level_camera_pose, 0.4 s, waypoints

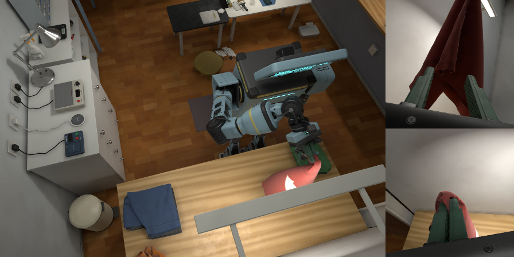R 436 906 317, 42 52 -74, -87 0 -50, 2. L 568 1286 427, -46 -46 -76, -85 0 52, 45. Base. Camera 2414, 0 90 44, 100 1 0
R609727329542552426413500450002 L642821357454454424415500552045 B500500500

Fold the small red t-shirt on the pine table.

R609726329542552426413500450000 L639820353458454422412500547045
